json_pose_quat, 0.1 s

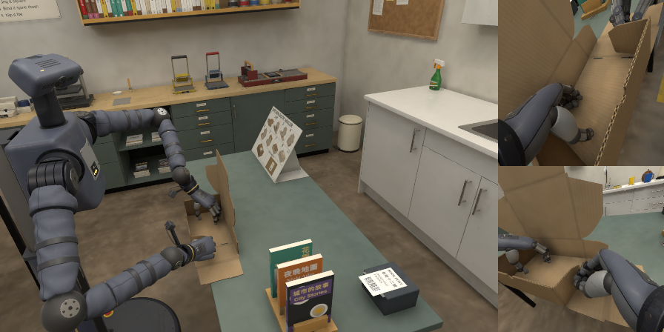R 435 -146 852, 4 74 -67, 100 2 8, 0, tips 14 41 124, 21 50 125, 4 50 125, -12 51 122, -27 53 109. L 475 47 817, 0 1 -100, -79 61 1, 60, tips 15 -11 124, 21 -91 125, 4 -81 125, -12 -82 122, -28 -84 109. Base. Camera 391 -1094 1664, 21 86 -47, 96 -27 -6
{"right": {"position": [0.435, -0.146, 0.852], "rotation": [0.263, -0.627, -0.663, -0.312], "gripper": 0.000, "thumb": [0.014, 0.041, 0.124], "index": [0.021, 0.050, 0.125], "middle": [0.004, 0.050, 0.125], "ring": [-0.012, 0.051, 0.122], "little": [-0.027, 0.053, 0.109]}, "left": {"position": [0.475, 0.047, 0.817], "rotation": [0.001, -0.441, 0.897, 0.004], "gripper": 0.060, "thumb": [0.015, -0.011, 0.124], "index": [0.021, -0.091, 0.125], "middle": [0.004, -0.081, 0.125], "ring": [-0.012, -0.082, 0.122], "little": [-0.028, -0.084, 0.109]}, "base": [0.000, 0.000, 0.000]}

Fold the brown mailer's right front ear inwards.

{"right": {"position": [0.448, -0.119, 0.851], "rotation": [0.282, -0.604, -0.698, -0.261], "thumb": [0.015, 0.045, 0.123], "index": [0.020, 0.048, 0.125], "little": [-0.027, 0.054, 0.109]}, "left": {"position": [0.473, 0.052, 0.803], "rotation": [-0.003, -0.442, 0.897, 0.012], "gripper": 0.043, "thumb": [0.016, -0.024, 0.123], "index": [0.021, -0.082, 0.125], "middle": [0.004, -0.079, 0.125]}}
